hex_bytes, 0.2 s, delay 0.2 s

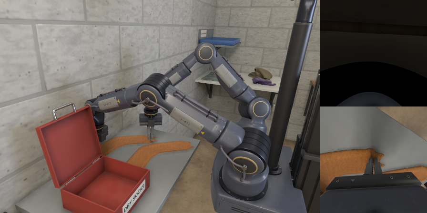R -34 541 1010, 0 100 0, 99 0 11, 4. L -271 540 848, -10 99 5, 46 0 89, 5. Base. Camera 1355, 1 35 94, 100 -3 0

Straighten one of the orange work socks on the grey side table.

8208A66757FD7FE7E6F2C76E85B6658027F4800FF6800800800
